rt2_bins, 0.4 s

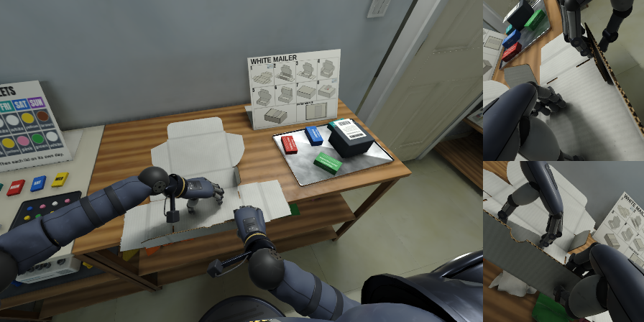R 367 -78 37, 32 0 -95, 95 -2 32, 3, tips 17 43 121, 21 62 123, 4 58 124, -13 61 122, -27 64 109. L 465 16 17, 1 -1 -100, -18 98 -1, 76, tips 15 0 124, 21 -91 126, 4 -92 125, -12 -93 122, -28 -94 107. Base. Head -14 50. Camera 122 -18 635, 62 -16 -76, -24 -97 0

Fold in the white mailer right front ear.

0 132 104 121 126 104 127 236 128 123 129 127 129 128 128 130 128 128 130 128 128 130 128 128 128 128 128 128 128 58 128 128 128 128 128 128 128 128 128 128 128 128 128 128 128 128 128 128 128 128
